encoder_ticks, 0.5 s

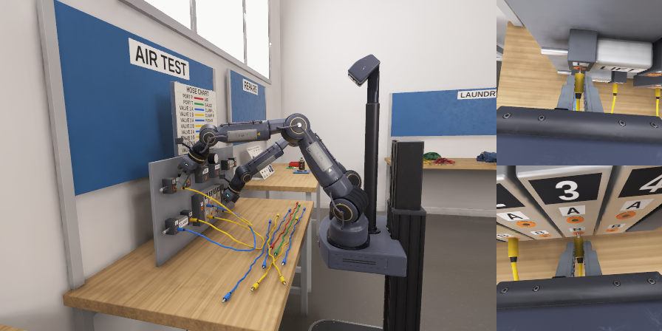R joints -29 54 -13 77 -42 29 51, 662 -23 99, 57 0 -82, 0 -100 0, 12. L joints -22 38 -56 60 28 57 -29, 662 349 297, 56 0 -83, 0 -100 0, 12. Torso joints 468. Base. Camera 99 1299 511, 29 -95 -14, -96 -29 -3
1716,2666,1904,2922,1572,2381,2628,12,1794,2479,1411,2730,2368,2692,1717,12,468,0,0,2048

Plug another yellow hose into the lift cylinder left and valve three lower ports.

1737,2688,1920,2874,1582,2394,2601,0,1823,2508,1425,2681,2379,2704,1726,0,468,0,0,2048
